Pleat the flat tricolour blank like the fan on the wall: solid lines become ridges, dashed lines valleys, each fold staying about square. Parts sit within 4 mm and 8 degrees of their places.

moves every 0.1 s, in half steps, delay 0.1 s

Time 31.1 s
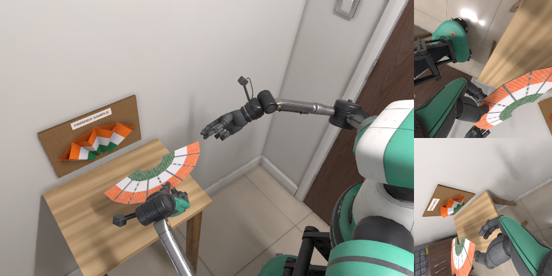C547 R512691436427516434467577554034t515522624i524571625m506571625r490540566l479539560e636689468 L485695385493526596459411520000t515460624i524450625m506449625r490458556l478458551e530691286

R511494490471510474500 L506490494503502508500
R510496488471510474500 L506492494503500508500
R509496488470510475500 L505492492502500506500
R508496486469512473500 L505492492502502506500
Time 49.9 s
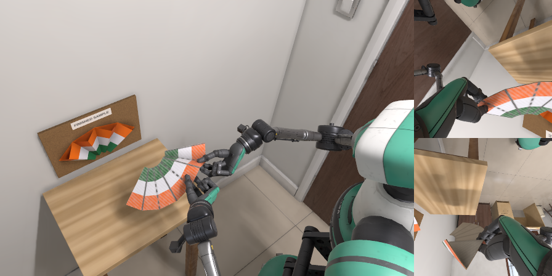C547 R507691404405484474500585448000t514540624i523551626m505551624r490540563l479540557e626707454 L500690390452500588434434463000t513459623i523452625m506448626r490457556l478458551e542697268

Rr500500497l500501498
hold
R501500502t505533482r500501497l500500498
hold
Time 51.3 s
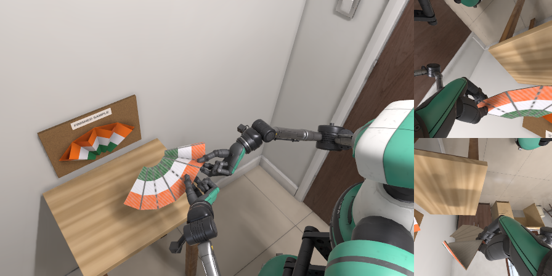C547 R507691404405484474500585448000t515540624i524550626m506551625r490542557l478542551e626707454 L499690389452500588434434463000t512462624i524450625m506445627r490457556l478458551e542697268

Lt502509500i500489500m500491499r500502503l500501503
Lt502514500i500487500m500486499r500503504
Lt502514500i500485500m500486499r500502506l501502506
Lt501508501i500489501m500492500r500500504l500501503
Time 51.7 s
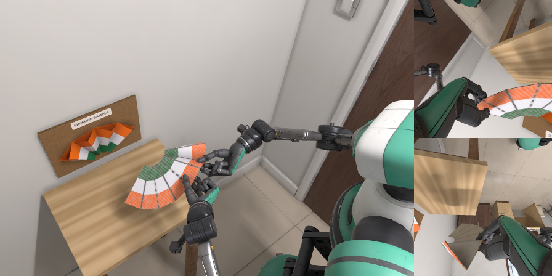C547 R507691404405484474500585448000t515540624i524550626m506551625r490542557l478542551e626707454 L500690389452500588434434463016t514470624i524441625m506437626r490459559l478459553e542697268

Li500493500r500500503
Li500497500r500500502l500500502
Lr500500502
Lr500500502
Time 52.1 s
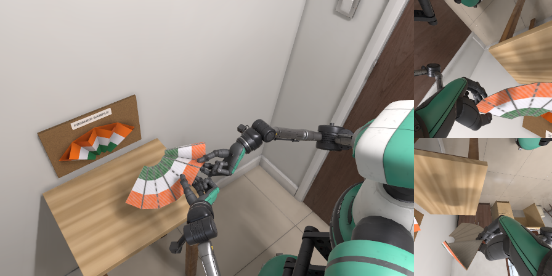C547 R507691404405484474500585448000t515540624i524550626m506551625r490542557l478542551e626707454 L500690389452500588434434463034t515478625i524430625m506429625r490460564l478460557e542697268

Lr500500502l501500502
L502498499
L504498492
L510498481
L517502466501502502500
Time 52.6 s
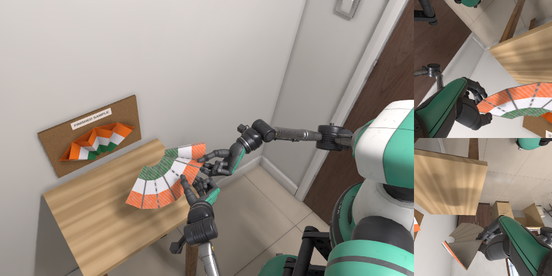C547 R507691404405484474500585448000t515540624i524550626m506551625r490542557l478542551e626707454 L500690389452500588434434463034t515478625i524429625m506429625r490460566l479460559e542697267

R501498504497498499500 L521506448501504504500
R502492512493492492500 L515512437504508511500
R503484526486486484500i494481490m499486492r500501499 L503518433506516521500
R503478537480480480500 L488524445506520528500
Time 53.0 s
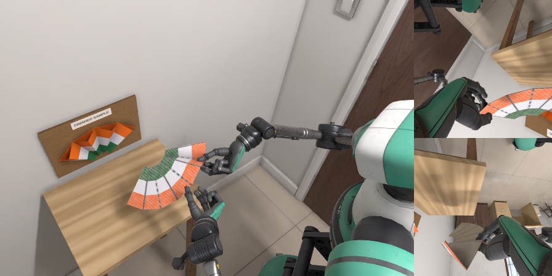C547 R507690405405486472504584445000t515540624i524550626m506551625r490542556l478542551e626706455 L503692378455496589436432464034t515478625i524429625m506429625r490460566l479460559e548694258

R501480544477476477500 L473526461506522528500
R499482545477476477500 L459528476506524528500
R495482544475476477500 L450530486506524528500
R493486534481480482500 L459524492506520521500
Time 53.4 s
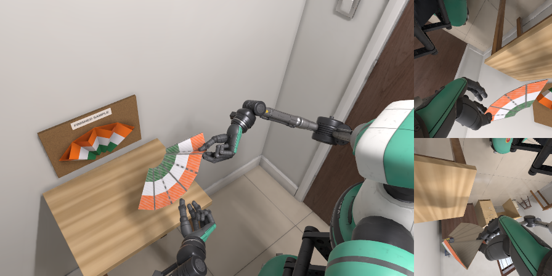C547 R508687413409496459526572436000t514541624i523550625m506551625r490543556l478542550e622701458 L498697371471485595446421471034t515478625i524429625m506429625r490460566l479460559e553695254

L478514497
hold
hold
hold
